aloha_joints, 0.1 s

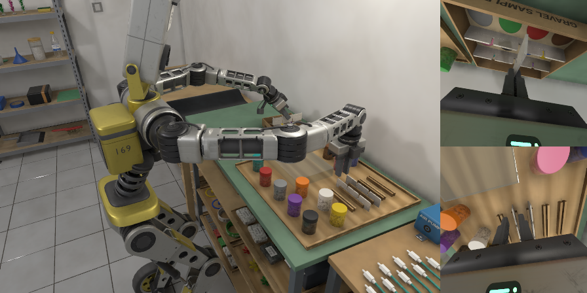R joints 92 41 -97 54 -86 87 -71, 572 -357 77, 0 0 -100, 99 -11 0, 21. L joints 92 13 -104 55 -103 49 -141, 693 75 81, 58 -12 -81, 20 98 0, 2. Torso joints 342. Base. Camera -177 -917 705, 40 76 -51, 87 -49 -5
[1.599, 0.225, -1.822, 0.951, -1.791, 0.857, -2.460, 0.02, 1.606, 0.714, -1.687, 0.943, -1.494, 1.513, -1.240, 0.19, 0.342, 0.000, 0.000, 0.000]

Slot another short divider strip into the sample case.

[1.595, 0.221, -1.823, 0.948, -1.793, 0.854, -2.458, 0.00, 1.606, 0.714, -1.687, 0.942, -1.494, 1.513, -1.241, 0.19, 0.342, 0.000, 0.000, 0.000]
